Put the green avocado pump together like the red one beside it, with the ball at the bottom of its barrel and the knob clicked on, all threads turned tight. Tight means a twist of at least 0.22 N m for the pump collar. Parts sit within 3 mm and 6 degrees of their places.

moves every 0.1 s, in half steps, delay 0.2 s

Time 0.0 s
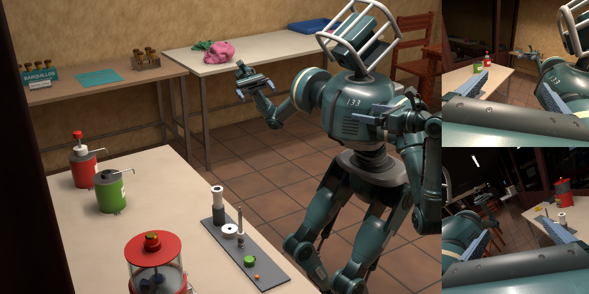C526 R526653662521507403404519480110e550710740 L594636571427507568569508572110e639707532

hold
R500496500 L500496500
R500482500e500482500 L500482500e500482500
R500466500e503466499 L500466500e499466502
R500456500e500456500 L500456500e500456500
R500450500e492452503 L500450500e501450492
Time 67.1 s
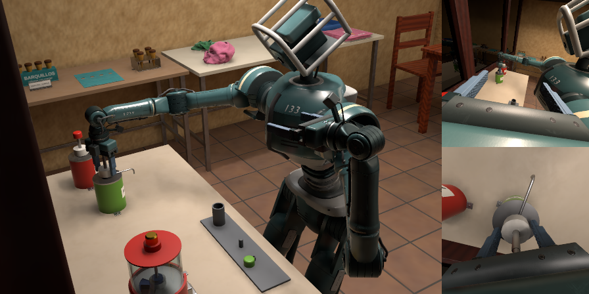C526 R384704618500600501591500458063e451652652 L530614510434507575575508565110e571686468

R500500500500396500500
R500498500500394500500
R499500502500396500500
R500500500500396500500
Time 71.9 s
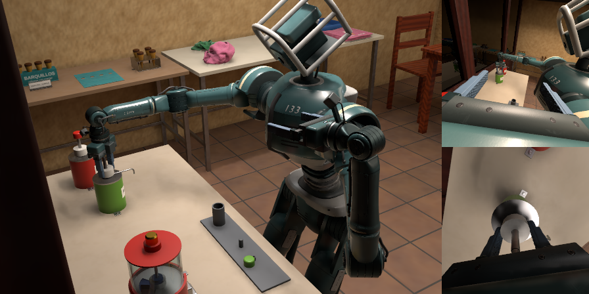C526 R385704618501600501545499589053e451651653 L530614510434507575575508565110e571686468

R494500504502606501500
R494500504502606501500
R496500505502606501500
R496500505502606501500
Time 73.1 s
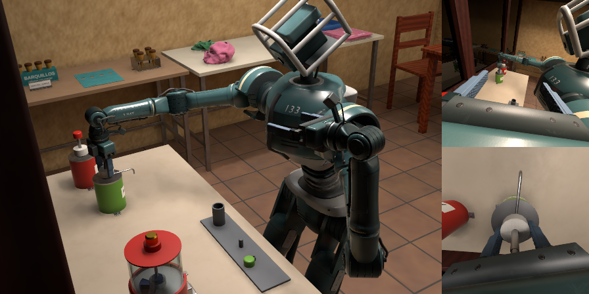C526 R384705618500600501573500432053e451652652 L530614510434507575575508565110e571686467

R499500504500500500510
hold
hold
hold
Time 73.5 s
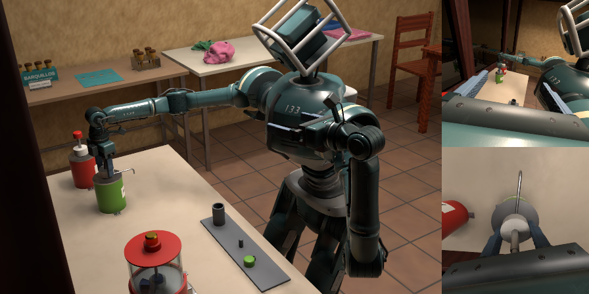C526 R384705618500600501573501432057e451652652 L530614510434507575575508565110e571685467

R500500500500496500500
R502500501500470500500
R500500500500438500500
R500500500500416500500
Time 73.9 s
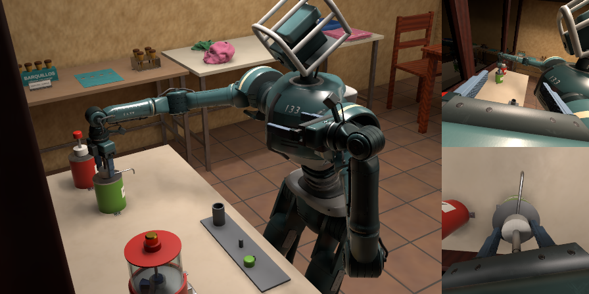C526 R384705619500600501576501435063e451652652 L530614510434507575575508565110e571686467

R500500500500402500500
R500498500500396500500
R500500500500396500500
R500500500500396500500
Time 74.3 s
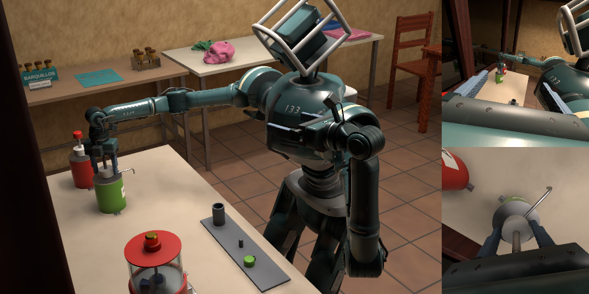C526 R384705619500600501600500496063e451651652 L530614510434507575575508565110e571686467

R500500500500396500500
R500500500500396500500
R500500500499396502500
R498500499499396502500
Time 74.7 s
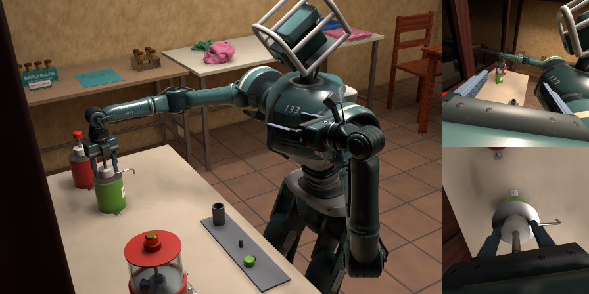C526 R384705619501600501572499569063e451650652 L530614510434507575575508565110e571686467

R500500500500394500500
R500500500500396500500
R500500500500396500500
R500500500500396500500
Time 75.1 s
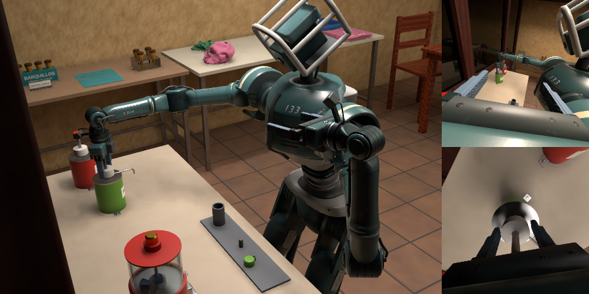C526 R384705618500600501500499600063e451650653 L530614510434507575575508565110e571686467

R500500500500396500500
R500500500500396500500
R500500500500396500500
R500500500500396500500
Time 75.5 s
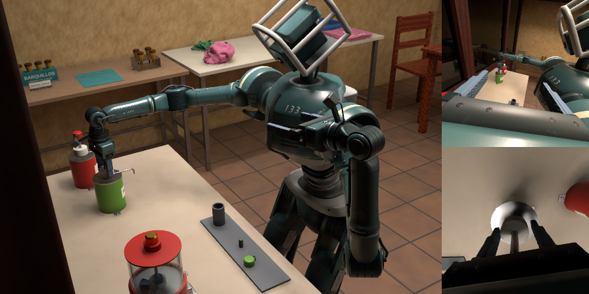C526 R384705619500600501428499570063e451649653 L530614510434507575575508565110e571686467

R500500500500394500500
R500498500500394500500
R500498500500396500500
R500500500500396500500
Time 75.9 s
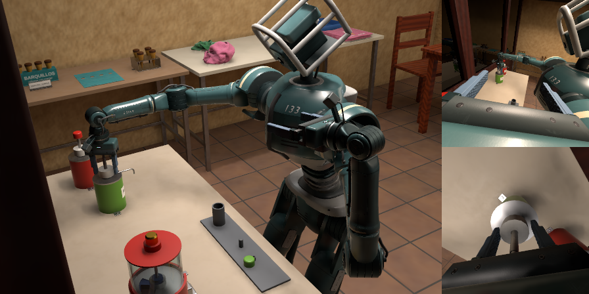C526 R384705619500600501400500497063e451648653 L530614510434507575575508565110e571686467

R500502500500398500500
R500500500500410500500
R500500500500426500500
R500500500500456500500
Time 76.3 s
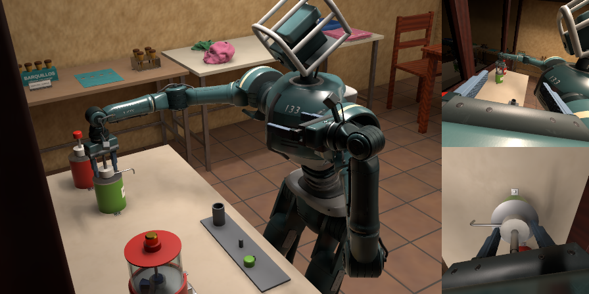C526 R384705619500600501431500427063e451648653 L530614510434507575575508565110e571686467

hold
hold
R500500500500500500485
hold
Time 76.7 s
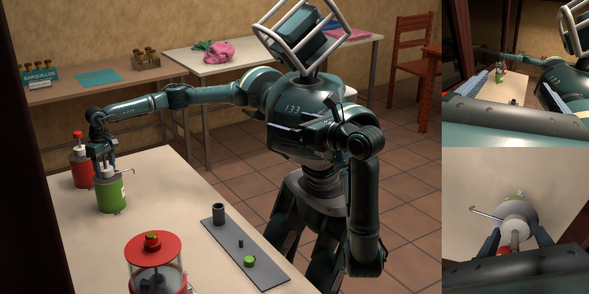C526 R384705619500600501453501412063e451648653 L530614510434507575575508565110e571686467

hold
hold
R500500500500506500500
R500500500500530500500
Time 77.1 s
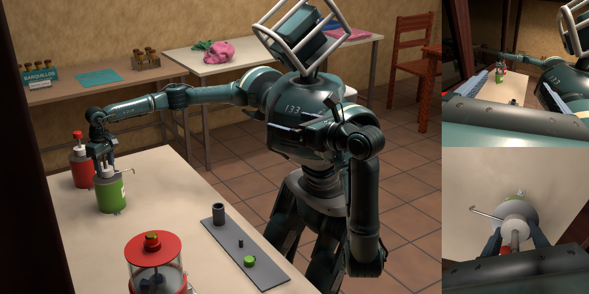C526 R384705619500600501453501412053e451648653 L530614510434507575575508565110e571686467

R500500500500560500500
R500500500500582500500
R499500497500594500500
R499500497500598500500
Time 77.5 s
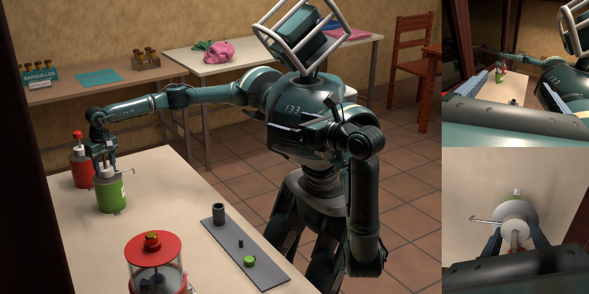C526 R384705619500600501428500431053e451648653 L530614510434507575575508565110e571686467

R499500497500600500500
R499500497500600500500
R497500497500600500500
R497500497498600499500
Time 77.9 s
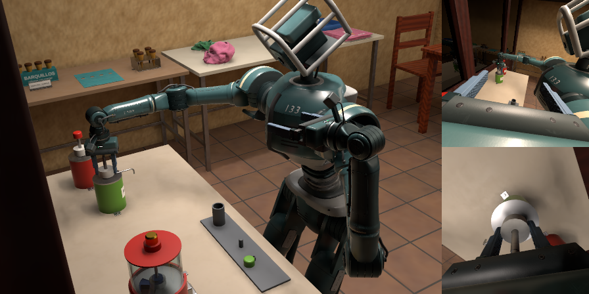C526 R384705619500600501400500499053e451648653 L530614510434507575575508565110e571686467

R496500499498594499500
R494500498500572500500
R494500498500546500500
R494500498497536501500
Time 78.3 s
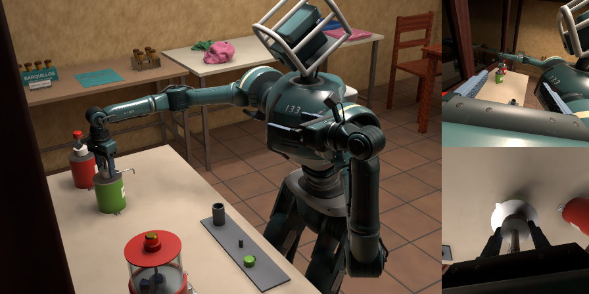C526 R385705619500600502424499565053e451649653 L530614510434507575575508565110e571686467

R494500498499534502500
R494500498499532502500
R494500498499532502500
R494500500499534502500
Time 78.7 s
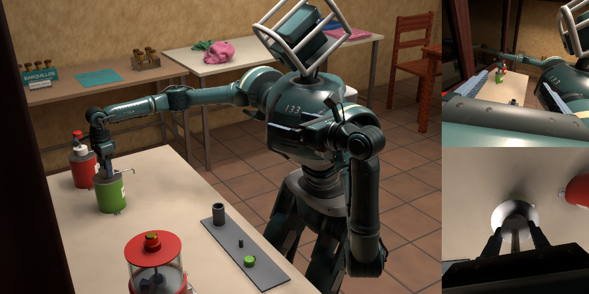C526 R385705619501600501445499584053e451649653 L530614510434507575575508565110e571686467

R494500500499534502500
R494500500499532502500
R494500500499532502500
R494500500499534502500
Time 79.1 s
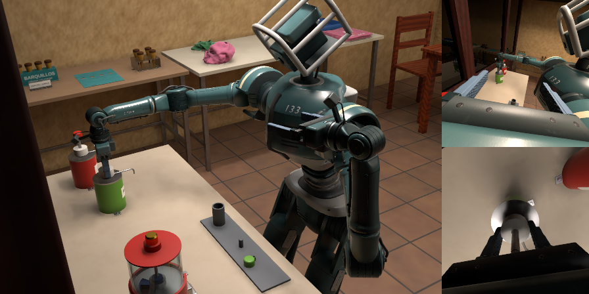C526 R385705619501600501468499595053e451650653 L530614510434507575575508565110e571686467

R494500500499538502500
R494500500499560502500
R494502500499586502500
R493502502499598502500
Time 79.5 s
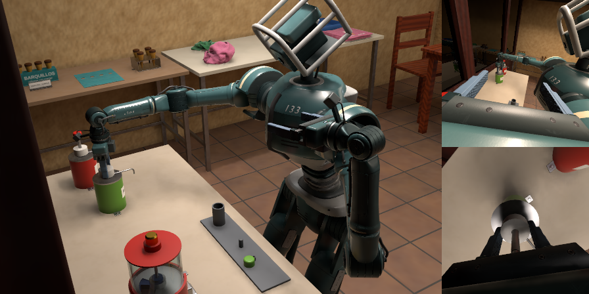C526 R385705618501600501498499600053e451650653 L530614510434507575575508565110e571686467

R493502502499600502500
R493502502501602503500
R495502503501602503500
R501502498500488500500
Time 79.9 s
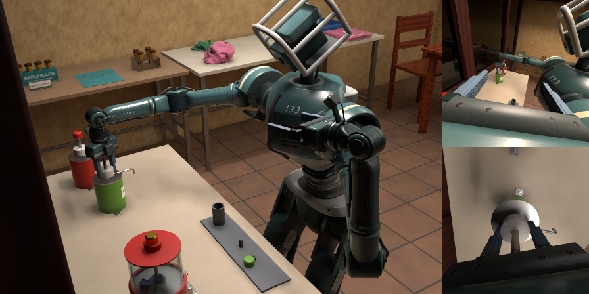C526 R385705618500600501565499576053e451651653 L530614510434507575575508565110e571686467

hold
hold
hold
R501500498
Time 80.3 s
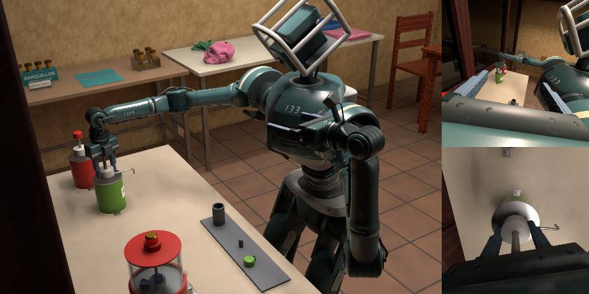C526 R384705618500600501569499573053e451651653 L530614510434507575575508565110e571686467

hold
R501500498500506500500
R501500498500520500500
R501500498500540500500
R500500500500554500500
R500500500500554500500
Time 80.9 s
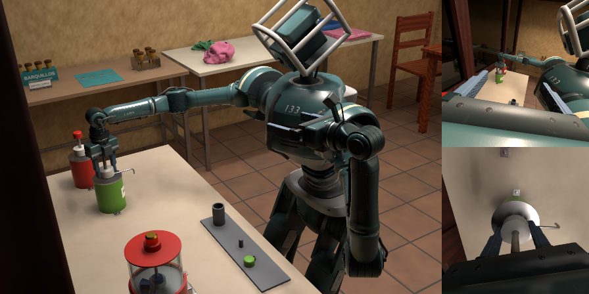C526 R384705618500600501573499569053e451651653 L530614510434507575575508565110e571686467

R497500501500544500500
R499500502500530500500
R499500502500524500500
R500500500501518498500
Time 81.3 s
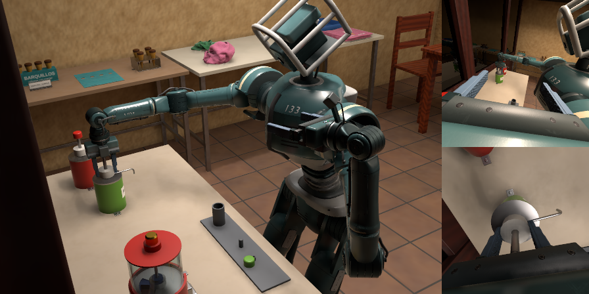C526 R384705618500600501592500540053e451651653 L530614510434507575575508565110e571685467

R500500500500512500500
R499500502500508500500
hold
hold
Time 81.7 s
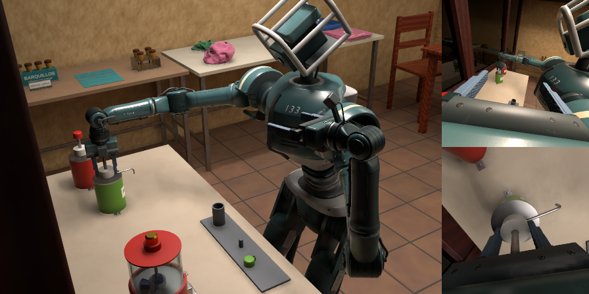C526 R385705618500600501595500530053e451652653 L530614510434507575575508565110e571686467

R499500502500504500513
hold
hold
hold
